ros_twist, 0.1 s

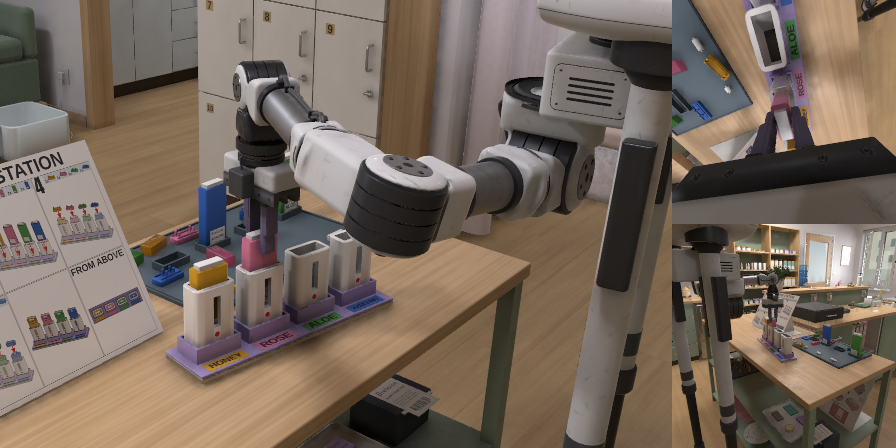R 600 122 157, 0 0 -100, -93 38 0, 21. Base. Camera 18 1185 702, 37 -84 -39, -91 -42 5

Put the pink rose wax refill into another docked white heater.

twist: {linear: {x: 0.001, y: 0.003, z: -0.044}, angular: {x: 0.00, y: 0.00, z: 0.00}}
gripper: {position: 0.000}
cmd_vel: {linear: {x: 0.000, y: 0.000}, angular: {z: 0.00}}
